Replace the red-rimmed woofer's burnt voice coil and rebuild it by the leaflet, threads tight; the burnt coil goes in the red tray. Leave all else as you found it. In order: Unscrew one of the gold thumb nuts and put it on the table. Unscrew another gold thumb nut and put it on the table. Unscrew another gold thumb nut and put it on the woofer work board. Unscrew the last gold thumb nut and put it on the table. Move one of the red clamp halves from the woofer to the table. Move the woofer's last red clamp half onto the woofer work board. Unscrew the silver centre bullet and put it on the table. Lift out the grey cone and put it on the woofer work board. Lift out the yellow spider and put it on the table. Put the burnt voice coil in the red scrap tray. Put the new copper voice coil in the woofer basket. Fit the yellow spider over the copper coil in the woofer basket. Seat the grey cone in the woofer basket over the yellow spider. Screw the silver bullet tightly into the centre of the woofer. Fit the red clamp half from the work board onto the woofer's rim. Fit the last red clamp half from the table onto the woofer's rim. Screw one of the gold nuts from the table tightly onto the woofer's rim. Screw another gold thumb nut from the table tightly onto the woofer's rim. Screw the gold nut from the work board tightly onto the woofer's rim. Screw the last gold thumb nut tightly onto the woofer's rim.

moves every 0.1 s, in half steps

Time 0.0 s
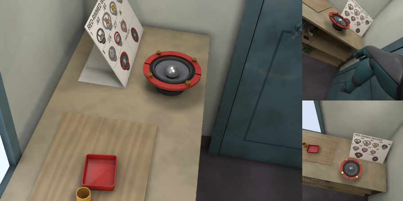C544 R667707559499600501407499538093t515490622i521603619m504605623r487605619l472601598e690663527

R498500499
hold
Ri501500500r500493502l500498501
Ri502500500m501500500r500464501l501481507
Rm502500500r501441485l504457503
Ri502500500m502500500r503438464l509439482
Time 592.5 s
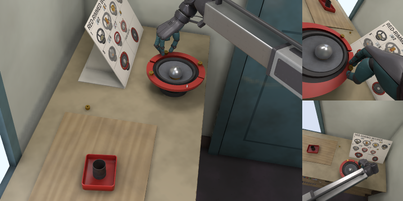C544 R533733566500600500409500459023t515528622i523566623m507567623r492531578l482532570e569680558

Ri501499500m500499500
Rt500504500i501496500m500495500
Ri500495500
Rt500504500i500495499m500495500
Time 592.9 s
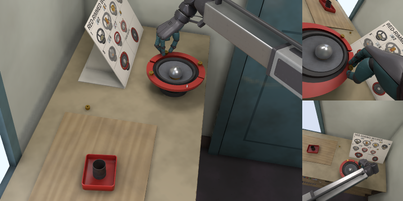C544 R533733566500600500409500459017t515531622i524563623m507563623r492531578l482532570e569680558

Rt500504500i500496499m500496500
hold
Rt500501499i500501500
Rt501509496i499498499m499495497r500499497l501500498
Rt502517493i498493498m499491495r500499496l501499496
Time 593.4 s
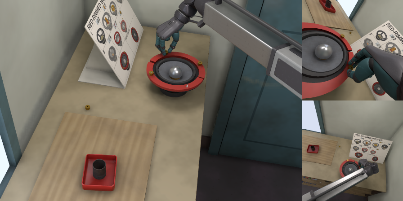C544 R533733566500600500409500459011t515534621i524561622m506560623r492531577l482532569e569680558

Rt502516494l502499496
R498498499500502500500t501512496i499495499m500493497r500499496l502499496
R498498499500534500500t501512496i499495499r500499496l502500496
R499500497500578500500t501513495i499494499r500499496l501499496
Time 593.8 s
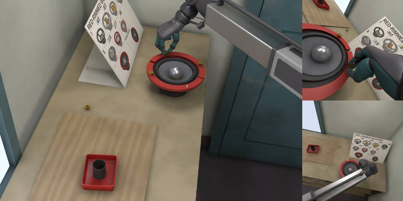C544 R533733566501600499403500476009t515535621i523560622m506559622r492530573l484531564e570680556

R499500497503604499500t501514494i499493498m500493497r500499496l501499496
R499500497503612499500t502517493i499492498m499491496r500499496l500499496
R499500497503612499500t502519493i498491498m499490496r500499496
R499500497503610499500t502519492r500499496
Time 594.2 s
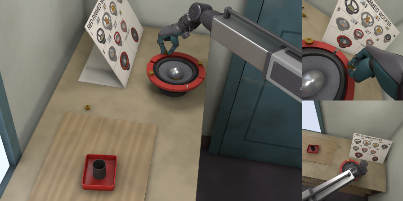C544 R533733565501600498416501555008t515536621i524560622m506559622r492528569l484530559e572680535

R498500499503610499500i498490497m500489495r500499496l500501499
R498500499504608500500r500500496
R498500499505606498500t503518493m500489495l500501499
R497500501504608497500
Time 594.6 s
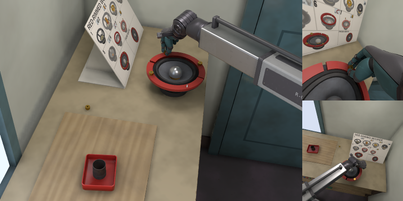C544 R533733565499600499482501598008t515536621i524559622m506559623r492528566l483531557e560680520

R497500501502612496500
R497500501502614496500t502519492r500501497
R499500502502610496500
R499500502501610498500i498491497r500500498
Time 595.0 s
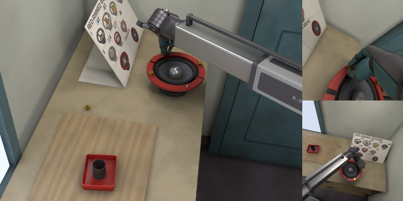C544 R533733565499600500560501580008t514536621i524559622m506559622r492529564l483531557e539680522

R499500502502582496500t501509497i499496499m500495498r499500500
R499500502500540496500t501500500i500501500m500500499r500500501
R500500500t501499500m500501500r500500501
Ri500501500
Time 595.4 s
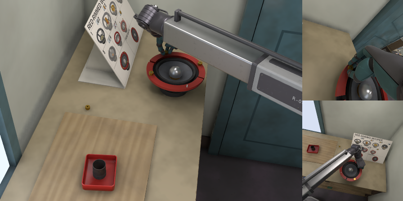C544 R533733565500600500580500560012t514534622i524561622m506561623r492529565l483531557e530681528

Rt501500500i500501500
Rt501499500i500501500m500501500
Rt501496500i500504500m500504500
Rt501495500i500504500m500505500
Ri500503500
Rt500498500r499501505l500499505
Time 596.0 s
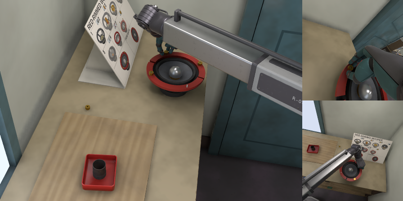C544 R533733565500600500580500560021t515529622i524565622m506565623r492529565l483531557e530681528

R500500500500470500500m500501500r499501506l500501508
R500500500499426502500i500501500l500500506
R501498498499398502500r500501503l500501504
R501498498500390500500r500501503l500501507
